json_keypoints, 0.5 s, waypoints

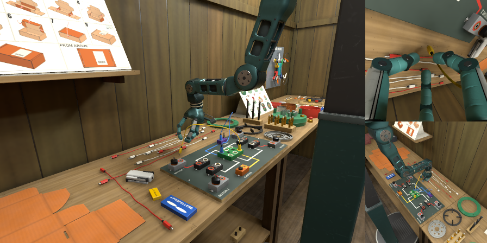R 444 67 72, 6 51 -86, 7 86 51, 27, tips 0 -21 152, 19 11 153, -19 11 152. Base. Camera -171 689 396, 69 -68 -27, -71 -71 -3
{"arm": {"points": [437.3, 6.3, 174.8, 442.3, 47.3, 59.8, 445.6, 87.1, 83.5], "thumb": [0.0, -21.3, 152.4], "index": [18.6, 10.7, 152.5], "middle": [-19.0, 11.0, 152.3]}, "base": [0.0, 0.0, 0.000]}

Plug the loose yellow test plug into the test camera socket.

{"arm": {"points": [434.8, -38.5, 289.6, 443.0, 2.5, 174.7, 447.0, 42.5, 198.9], "thumb": [0.0, -21.6, 152.7], "index": [18.6, 10.7, 152.0], "middle": [-18.4, 10.6, 152.1]}}
